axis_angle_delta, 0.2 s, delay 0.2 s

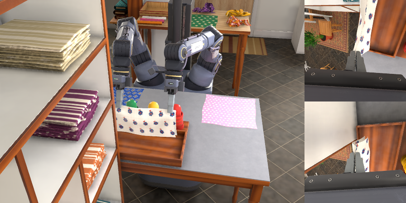R 698 -128 223, 44 0 -90, -90 0 -44, 2. L 697 81 224, 44 0 -90, -90 0 -44, 2. Base. Camera 1716 233 940, -82 -18 -55, -20 98 -2

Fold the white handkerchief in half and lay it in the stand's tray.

right position: 3.0 0.0 -4.4; rotation: -0.12 -0.99 -0.02 2.0; gripper: 0.0
left position: 3.1 0.0 -4.4; rotation: -0.14 -0.99 0.01 1.9; gripper: 0.0
base: 0.0 0.0 0.0
